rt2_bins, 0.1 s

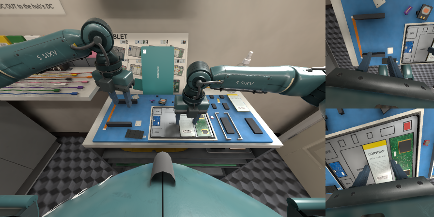R 386 -97 29, 2 0 -100, 0 -100 0, 61. L 407 149 116, 0 0 -100, -28 -96 0, 45. Base. Head 0 46. Camera 110 0 388, 70 0 -72, 0 -100 0

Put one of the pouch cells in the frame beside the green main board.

0 129 126 135 128 128 128 113 128 128 128 128 128 128 150 128 128 128 128 128
